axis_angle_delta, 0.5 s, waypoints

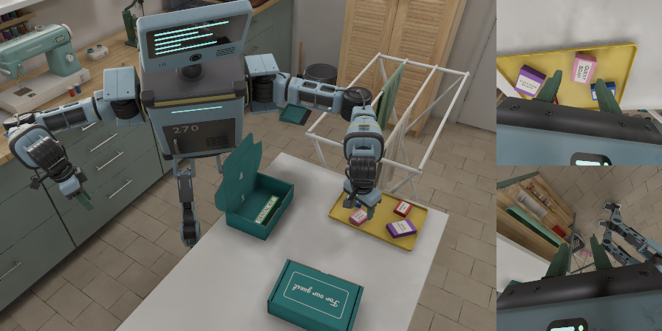R 397 -367 150, -1 24 -97, -94 -33 -8, 38. L 511 485 61, -9 18 -98, -89 -46 0, 58. Base. Camera 1296 24 998, -75 9 -66, 16 99 -4

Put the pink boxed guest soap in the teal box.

right position: 0.0 0.0 0.0
left position: -0.8 0.3 -3.7; rotation: 0.00 0.00 1.00 0.5
base: 0.0 0.0 0.0
